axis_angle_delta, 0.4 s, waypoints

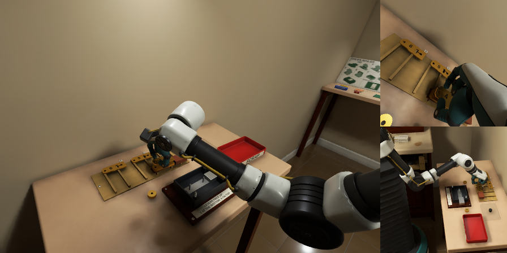R 547 -363 906, -1 0 -100, 90 -43 -1, 11, tips 18 28 107, 18 64 108, 6 45 63, -10 42 57, -22 41 51. Base. Camera 276 65 1313, 33 -82 -47, -90 -42 9

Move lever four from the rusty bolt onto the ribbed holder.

position: 0.0 0.0 0.6; rotation: -0.17 0.46 -0.87 0.1; gripper: 0.0; thumb: 0.0 1.2 -0.5; index: 0.2 -1.1 -0.5; middle: 0.0 0.0 0.0; ring: 0.0 0.1 -0.1; little: 0.0 0.1 -0.1
base: 0.0 0.0 0.0
